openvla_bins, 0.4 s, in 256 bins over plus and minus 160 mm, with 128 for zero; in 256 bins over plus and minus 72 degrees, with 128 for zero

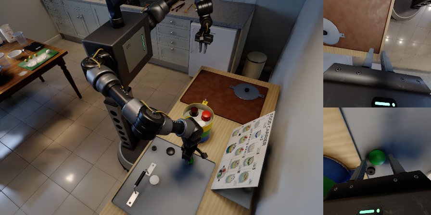R 156 284 1042, 7 66 75, -48 68 -56, 63. L 285 -394 1289, 7 66 75, -83 -37 41, 22. Base. Camera 1013, -7 -66 -75

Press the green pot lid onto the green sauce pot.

129 134 136 128 128 128 145 128 128 128 128 128 128 50 128 128 128
